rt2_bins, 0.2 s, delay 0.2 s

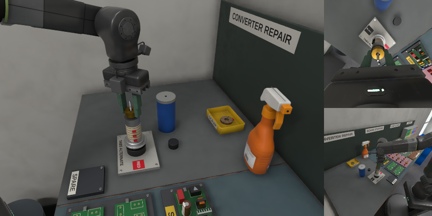R 516 -106 1097, 0 0 -100, 24 -97 0, 35. Base. Camera 212 -501 1434, 61 56 -56, 66 -75 -4

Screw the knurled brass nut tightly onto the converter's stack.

0 128 128 128 128 128 128 138 128 128 128
